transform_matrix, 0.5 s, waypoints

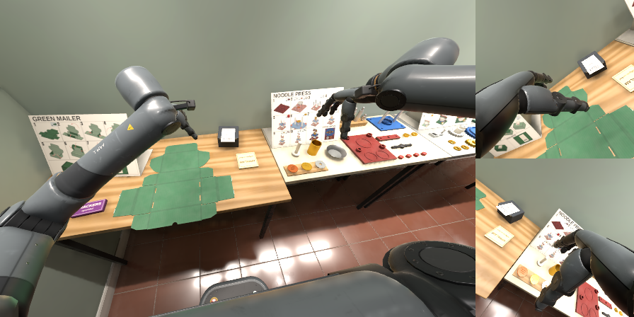R 489 -381 1155, 0 0 -100, 100 0 0, 96, tips 17 -13 122, 29 106 123, 6 107 125, -18 107 121. L 577 106 1111, 0 0 -100, -100 0 0, 83, tips 66 -23 119, 31 -123 115, 6 -122 122, -19 -116 118. Head -10 48. Camera 128 -13 1452, 66 -11 -74, -17 -99 0
right matrix: 0.001 1.000 0.000 0.489 1.000 -0.001 0.000 -0.381 0.000 0.000 -1.000 1.155; gripper: 0.096; thumb: 0.017 -0.013 0.122; index: 0.029 0.106 0.123; middle: 0.006 0.107 0.125; ring: -0.018 0.107 0.121
left matrix: 0.000 -1.000 -0.001 0.577 -1.000 0.000 0.000 0.106 0.000 0.001 -1.000 1.111; gripper: 0.083; thumb: 0.066 -0.023 0.119; index: 0.031 -0.123 0.115; middle: 0.006 -0.122 0.122; ring: -0.019 -0.116 0.118
head: -0.172 0.837

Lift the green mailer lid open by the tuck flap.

right matrix: 0.004 1.000 0.000 0.489 1.000 -0.004 0.001 -0.381 0.001 0.000 -1.000 1.155
left matrix: -0.004 -1.000 0.000 0.577 -1.000 0.004 0.000 0.105 0.000 0.000 -1.000 1.111; gripper: 0.026; thumb: 0.063 -0.100 0.076; index: 0.032 -0.133 0.104; middle: 0.006 -0.146 0.107; ring: -0.021 -0.141 0.100
